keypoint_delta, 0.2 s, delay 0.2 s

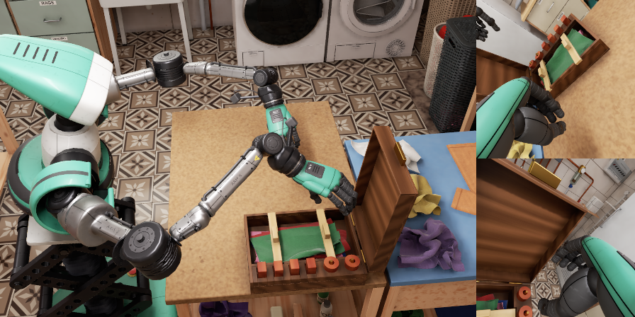R 187 901 776, 29 96 -2, 89 -27 -36, 60, tips 15 9 124, 21 84 126, 4 84 125, -12 85 121, -28 87 109. L 91 1030 1088, 25 97 -3, -11 6 99, 4, tips 15 -38 125, 21 -56 125, 4 -56 125, -12 -57 121, -27 -59 109. Base. Camera 1171, -3 70 72, 100 4 0

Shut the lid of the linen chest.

R496452517521499482525483518t500500500i500500500m500500500r500500500l500500500 L500500500499500505500500496t500500500i500500500m500500500r500500500l500500500 B500500500
